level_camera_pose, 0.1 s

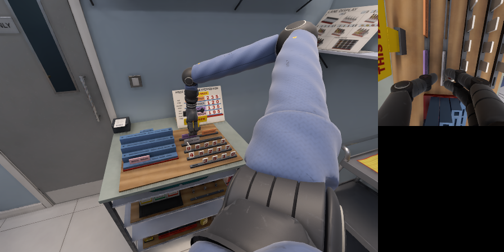R 12 552 764, 0 100 0, 30 0 -96, 15, tips 0 -19 177, 15 18 178, -15 18 178. Base. Head -51 33. Camera 1515, 0 55 83, 100 0 0
R503638441500600500530500404015t500500500i500500500m500500500 B500500500 E500500

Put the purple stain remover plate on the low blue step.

R505639452500600501529501404015
